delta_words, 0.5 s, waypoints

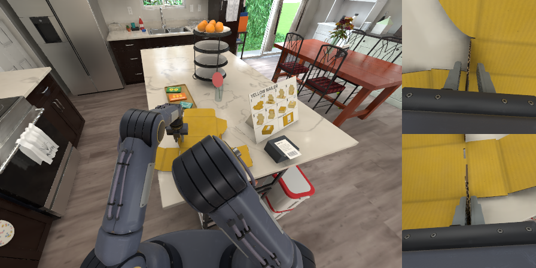R 112 644 370, 0 71 71, 100 0 0, 6. L -124 636 568, 0 100 9, 100 0 0, 26. Base. Head 0 46. Camera 682, 0 72 70, 100 0 0

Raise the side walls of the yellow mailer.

R left 1 up 1 away 11 tipnear 15 close 6 L down 3 away 19 tipnear 17 B500500500 E500500
